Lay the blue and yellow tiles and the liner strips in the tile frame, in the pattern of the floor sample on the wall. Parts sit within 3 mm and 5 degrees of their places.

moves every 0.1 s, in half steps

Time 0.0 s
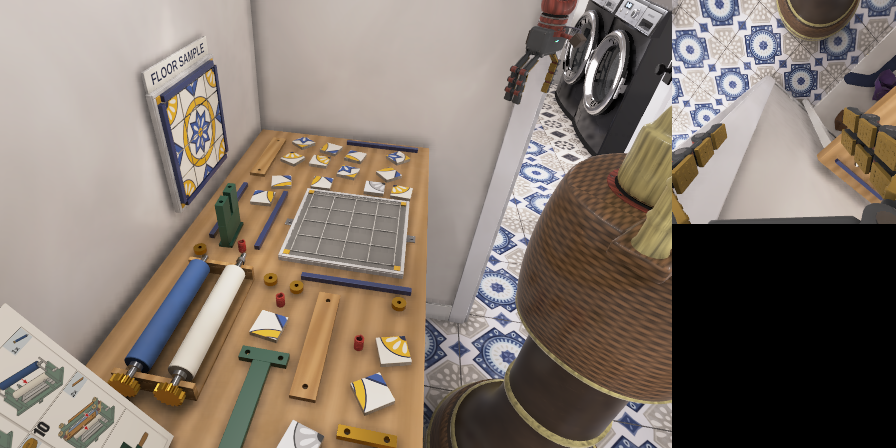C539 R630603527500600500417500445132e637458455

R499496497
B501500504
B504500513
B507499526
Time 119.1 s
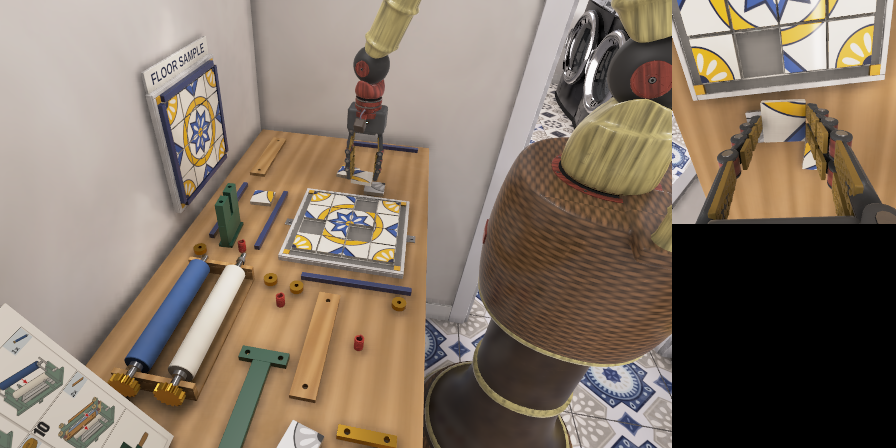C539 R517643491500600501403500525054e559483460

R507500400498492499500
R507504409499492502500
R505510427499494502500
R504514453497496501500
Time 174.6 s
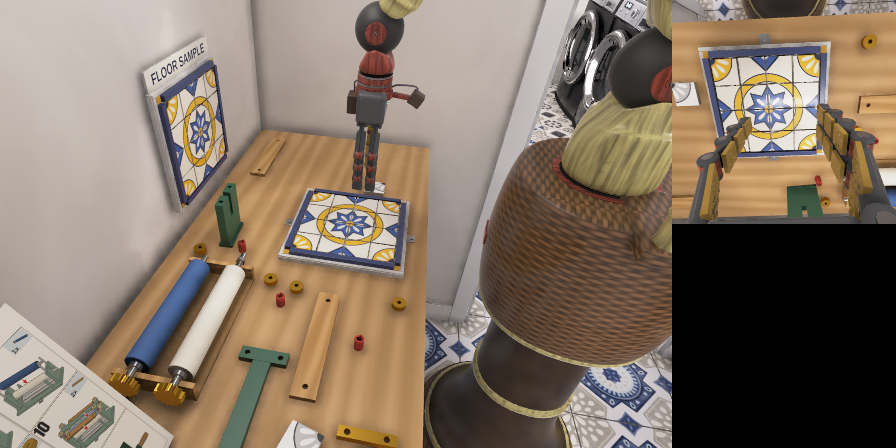C539 R515611440499600500481500402085e576457425

R526470543501500498540
R520482529501500498538
R510490516
hold
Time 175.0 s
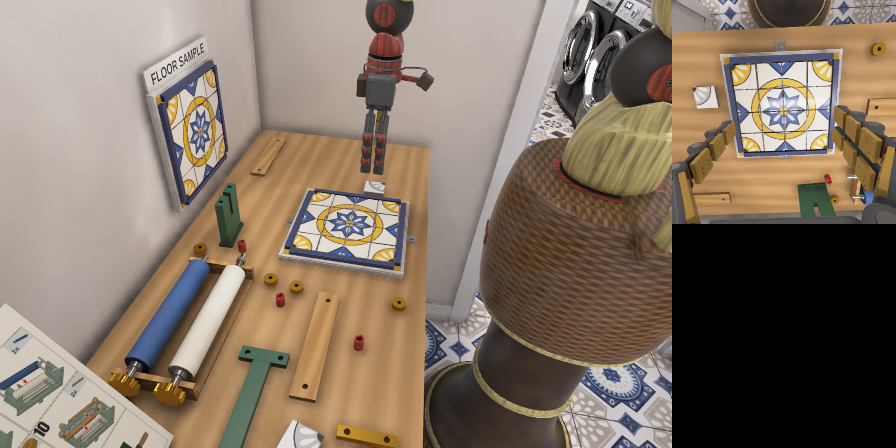C539 R519607446500600500481500402120e580455427

hold
hold
hold
hold
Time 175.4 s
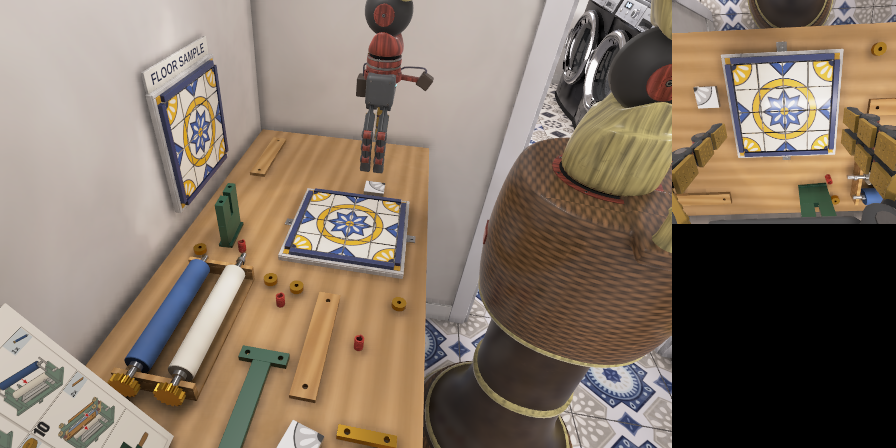C539 R519607446500600500481500402132e580455427

R504498502
hold
R504498502
hold
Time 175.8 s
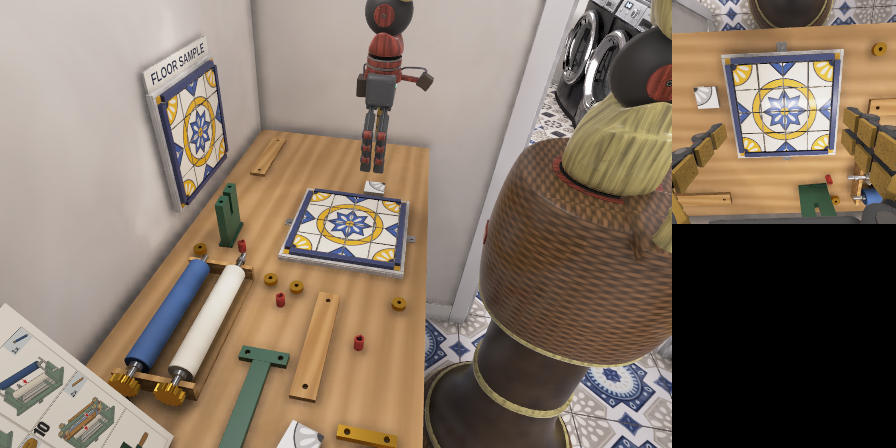C539 R519607446500600500481500402132e580455427

hold
hold
hold
hold
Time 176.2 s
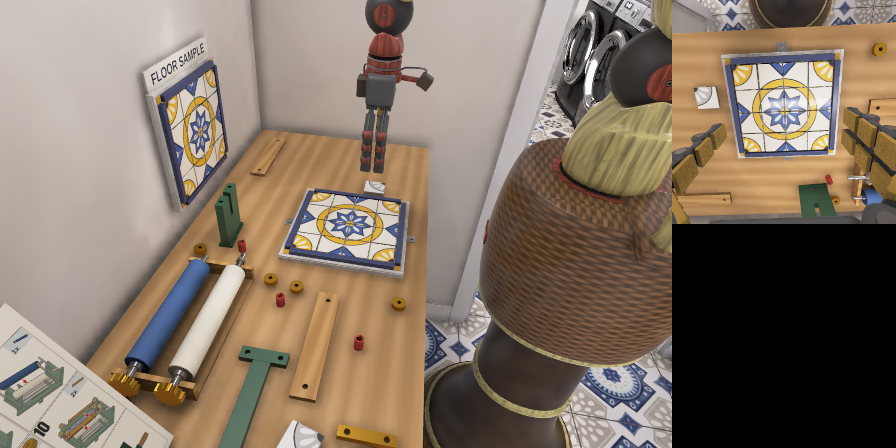C539 R519607446500600500481500402132e580455427

done
